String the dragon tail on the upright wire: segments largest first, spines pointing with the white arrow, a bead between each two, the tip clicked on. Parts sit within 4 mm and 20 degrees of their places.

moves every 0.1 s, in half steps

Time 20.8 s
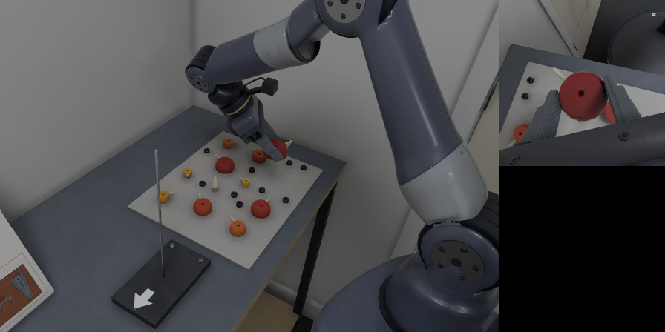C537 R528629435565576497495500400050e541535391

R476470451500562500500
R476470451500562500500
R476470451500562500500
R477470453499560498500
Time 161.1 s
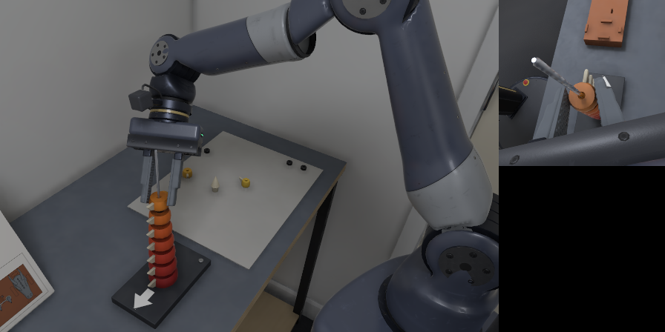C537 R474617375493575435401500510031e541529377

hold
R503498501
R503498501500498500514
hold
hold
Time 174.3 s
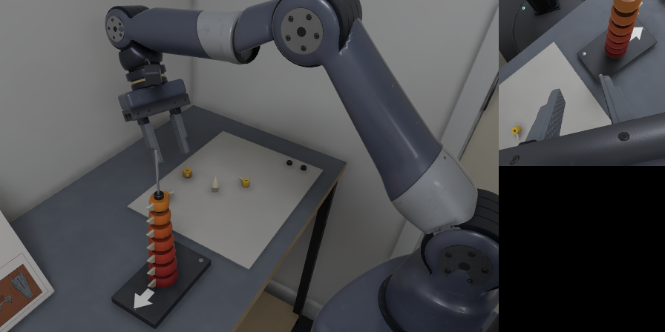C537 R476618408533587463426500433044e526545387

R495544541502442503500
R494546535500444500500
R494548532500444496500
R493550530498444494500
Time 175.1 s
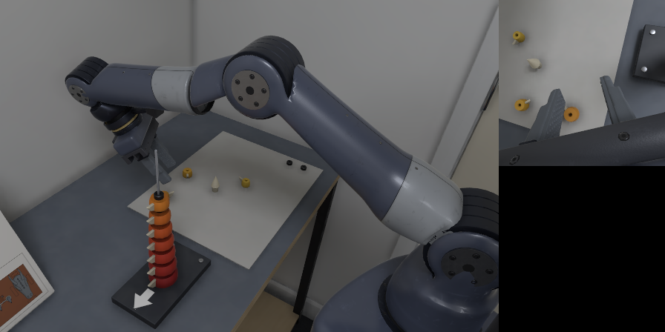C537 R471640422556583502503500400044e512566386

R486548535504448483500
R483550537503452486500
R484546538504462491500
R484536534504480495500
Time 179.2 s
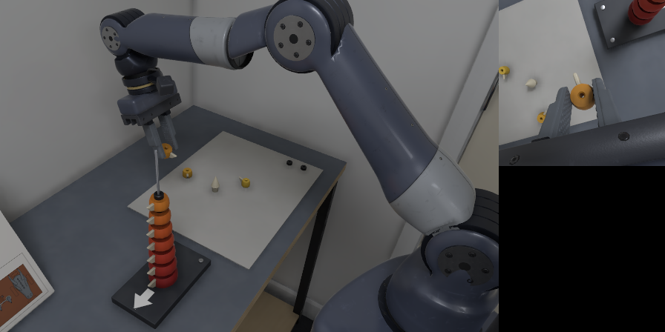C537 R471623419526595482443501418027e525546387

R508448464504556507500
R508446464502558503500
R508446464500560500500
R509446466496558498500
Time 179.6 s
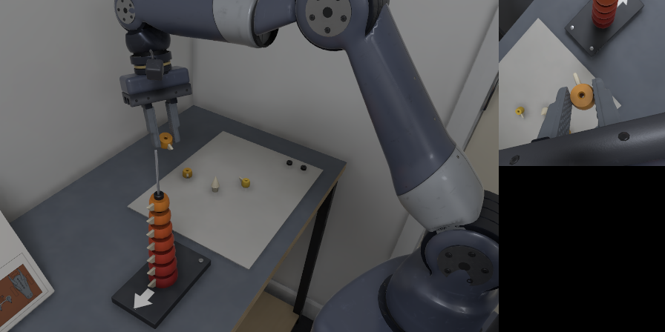C537 R472611411515595474413500451027e533536383

R511446465492558498500
R510448463489558498500
R509450461486558497500
R507452462482556497500
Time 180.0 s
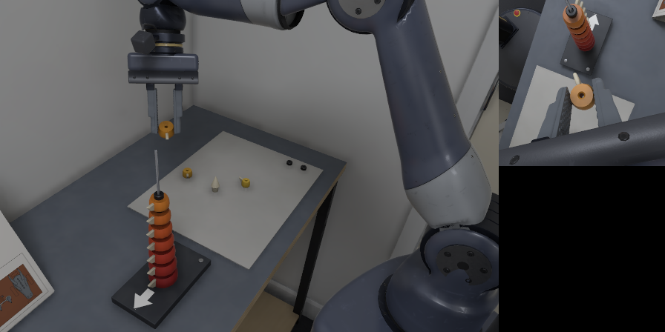C537 R474600403502592461400500493027e541530380

R510454463478554499500
R511458462478554502500
R512460459475554506500
R513462456477554508500
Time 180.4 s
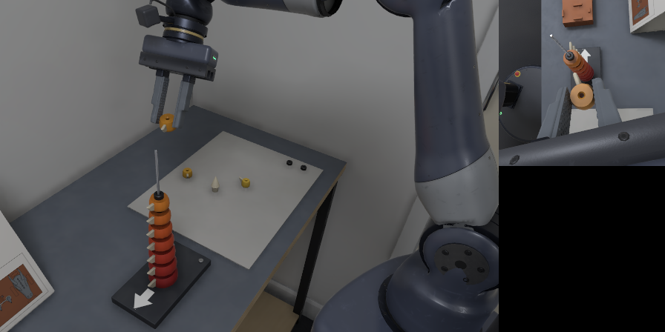C537 R475591394481584449406500534027e552523376

R515468448478550509500
R518474442480544510500
R519482443486528509500
R516492454495512503500
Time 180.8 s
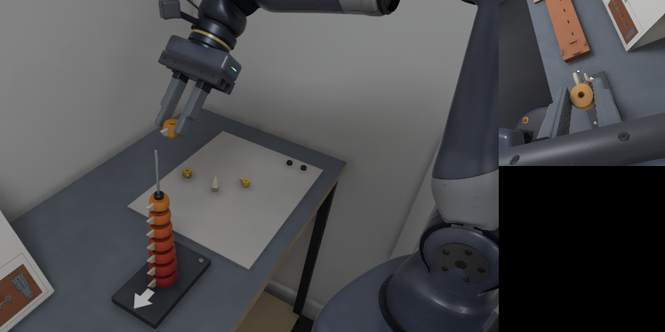C537 R479587382462576447419500558027e565516367

R508498476
hold
hold
hold
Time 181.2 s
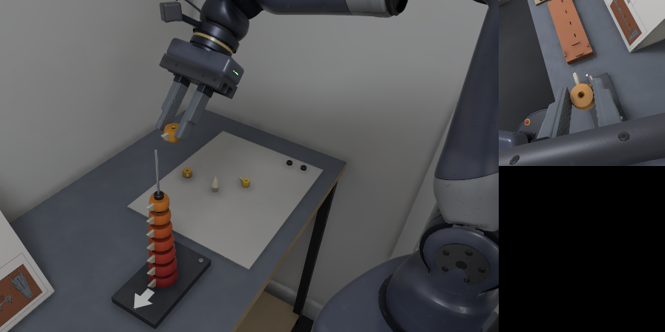C537 R479587380462576447419500559027e567515365

R492500491
R481502481
R476502480
R479504482
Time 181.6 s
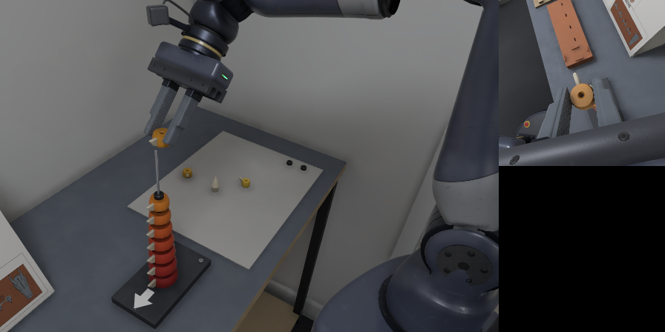C537 R475587377462576447419500559027e565515365

R486504490499500503500
R494504494
R501508497
R502512499
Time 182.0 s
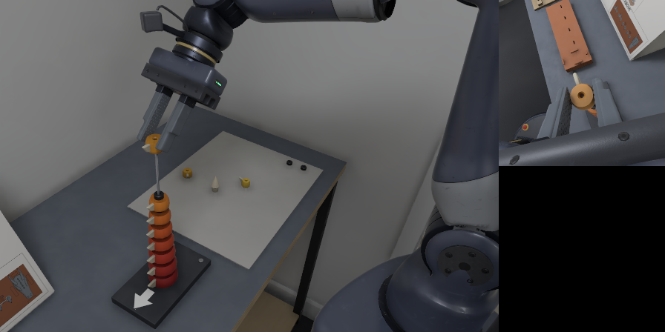C537 R473589375461575447419500559027e564516365

R503520501
R503528501
R503544501500498500500
R503556501
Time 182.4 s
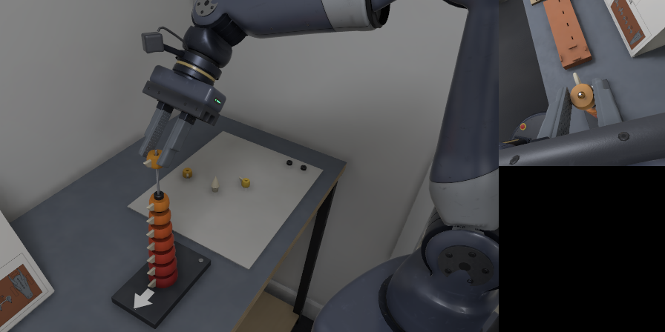C537 R473597375462575447418500558027e562516366

R503560501500498500500
R503558501500498500500
R501546502
R503530501
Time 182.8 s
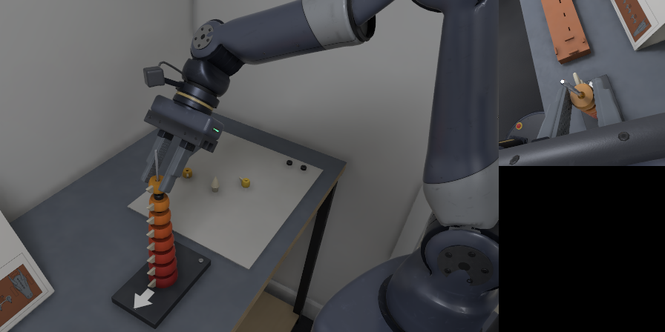C537 R473609376462575446418500557027e557519369

R503514501
hold
hold
hold
R502498499500500500515
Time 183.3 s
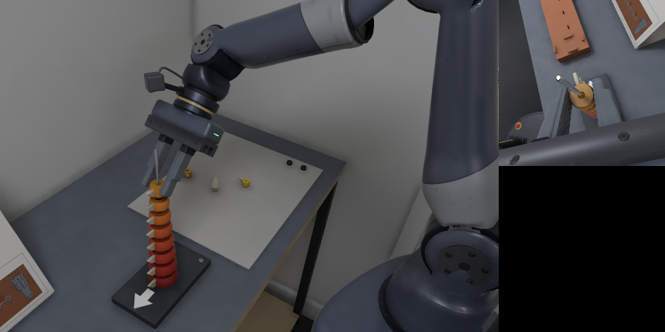C537 R473610376462575446418500557027e556519370

hold
hold
hold
R509498511
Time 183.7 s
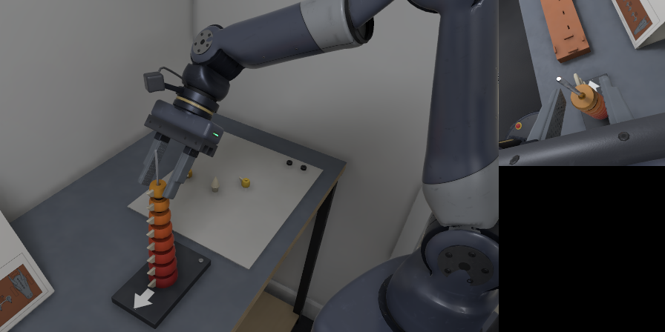C537 R473610376463575446418500557042e556519370

R520496528
R534494547500496500500
R547494567500490500500
R557500582500480500500
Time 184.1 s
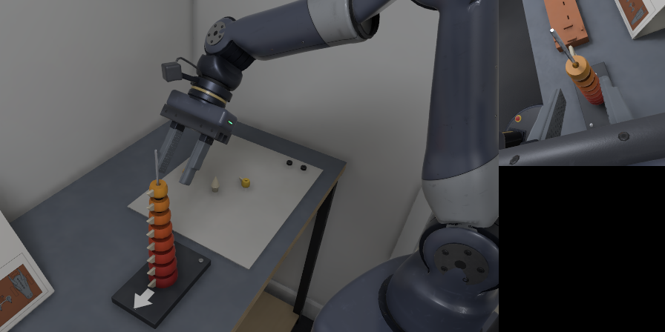C537 R480609385464575445416500554042e558519374

R562512586500468500500
R563524588500458500500
R562532586499454498500
R561536585499452498500
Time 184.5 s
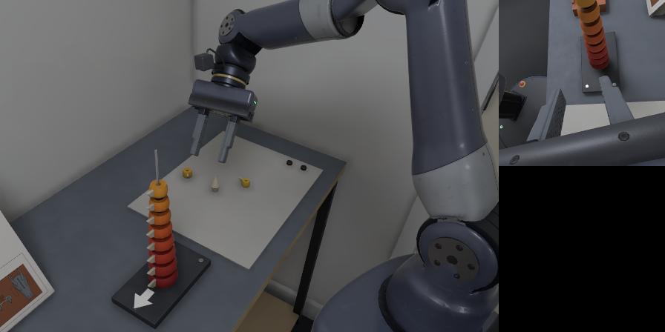C537 R493614405481575437404500528042e554526387

R559540586500452500500
R559542586502454499500
R558544584502454499500
R561544585500452500500
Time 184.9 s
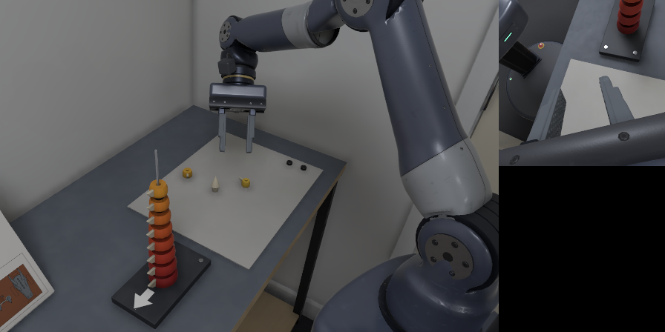C537 R506623423504575435400500494042e548537402

R559544586500452500500
R559544586502452499500
R558542584502454499500
R560544587500452500500
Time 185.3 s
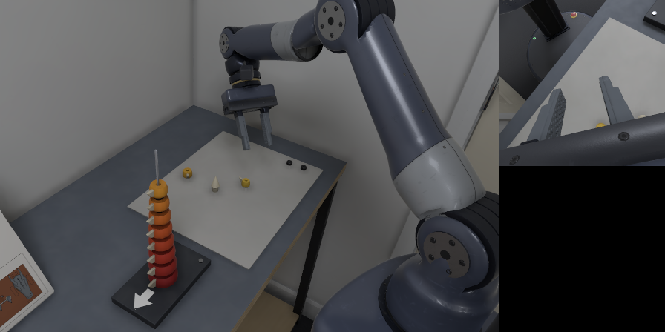C537 R519632442526576440408500460042e545550413

R560544587500452500500
R557544587502452499500
R557544587502452499500
R555544583502458499500
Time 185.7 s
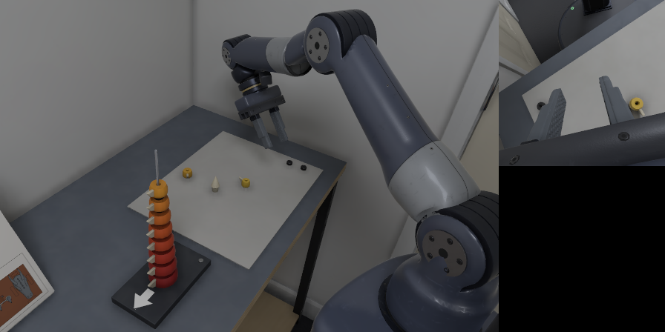C537 R532642461545575452428499431042e545563421

R553546580502468499500
R546540568502480499500
R532532551500490500500
R518520529
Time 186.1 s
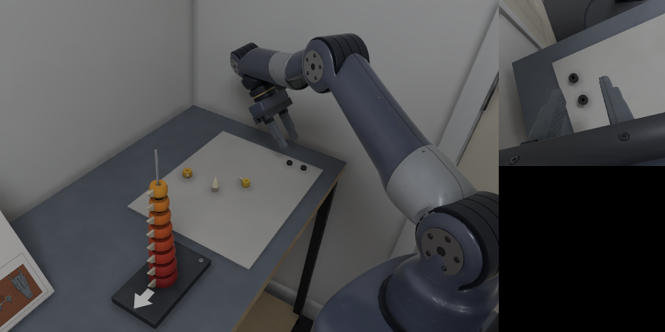C537 R542650475552575460440499420042e547575428

R507510512503498501500
hold
hold
hold
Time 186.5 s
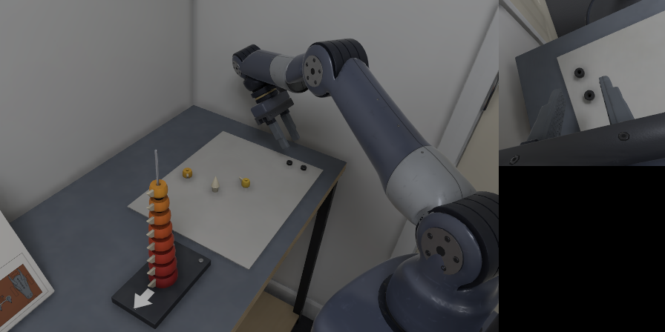C537 R543652477553576461441500420042e547577429

hold
hold
R501498497
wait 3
R504514495500500500490
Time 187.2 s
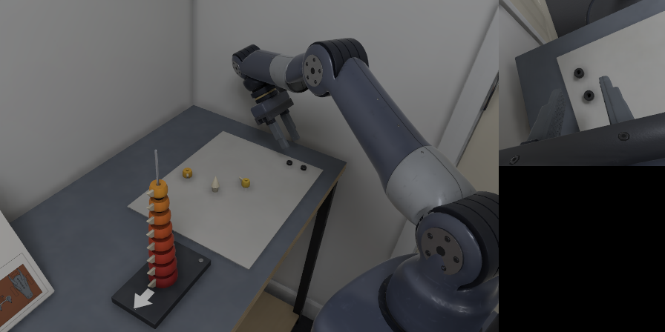C537 R543652477553576461441500420042e547576429

R509532492
R512548493
R512554493
R507546496
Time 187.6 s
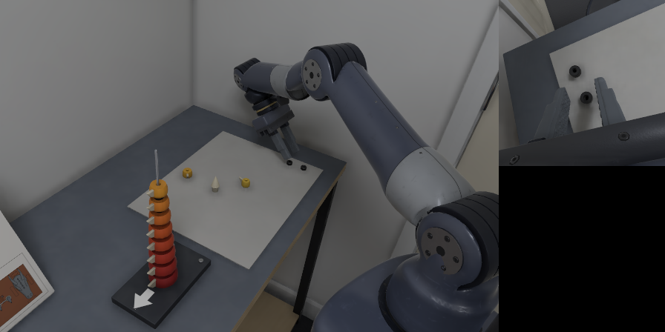C537 R544661475553575461440500420032e547580430

R503532498
R502516499
hold
hold
